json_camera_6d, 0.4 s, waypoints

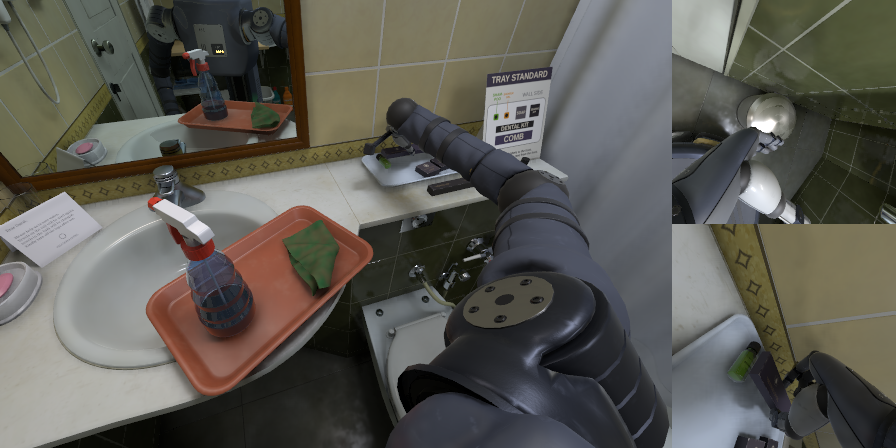R 208 -223 847, 56 39 73, -35 -69 64, 18, tips 15 23 124, 15 69 125, 7 44 69, -10 40 61, -21 40 55. L -321 656 472, 3 -52 85, 48 -74 -47, 96, tips 15 12 123, 21 -106 124, 4 -106 125, -13 -107 122, -28 -104 102. Base. Head -44 43. Camera 1285, 0 -73 -68
{"right": {"position": [0.208, -0.223, 0.847], "rotation": [-0.752, 0.610, 0.250, -0.348, -0.689, 0.636], "gripper": 0.018, "thumb": [0.015, 0.023, 0.124], "index": [0.015, 0.069, 0.125], "middle": [0.007, 0.044, 0.069], "ring": [-0.010, 0.040, 0.061], "little": [-0.021, 0.040, 0.055]}, "left": {"position": [-0.321, 0.656, 0.472], "rotation": [-0.878, -0.420, -0.230, 0.478, -0.742, -0.470], "gripper": 0.096, "thumb": [0.015, 0.012, 0.123], "index": [0.021, -0.106, 0.124], "middle": [0.004, -0.106, 0.125], "ring": [-0.013, -0.107, 0.122], "little": [-0.028, -0.104, 0.102]}, "base": [0.000, 0.000, 0.000], "head": [-0.766, 0.749]}

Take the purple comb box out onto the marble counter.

{"right": {"position": [0.168, -0.163, 0.771], "rotation": [-0.755, 0.603, 0.258, -0.330, -0.689, 0.645], "gripper": 0.003, "thumb": [0.016, 0.037, 0.121], "index": [0.017, 0.056, 0.122], "middle": [0.007, 0.044, 0.065], "ring": [-0.009, 0.041, 0.057], "little": [-0.021, 0.040, 0.052]}, "left": {"position": [-0.321, 0.656, 0.472], "rotation": [-0.878, -0.420, -0.230, 0.478, -0.742, -0.470], "gripper": 0.096, "thumb": [0.015, 0.012, 0.123], "index": [0.021, -0.106, 0.124], "middle": [0.004, -0.106, 0.125], "ring": [-0.013, -0.107, 0.122], "little": [-0.028, -0.104, 0.102]}, "base": [0.000, 0.000, 0.000], "head": [-0.763, 0.748]}
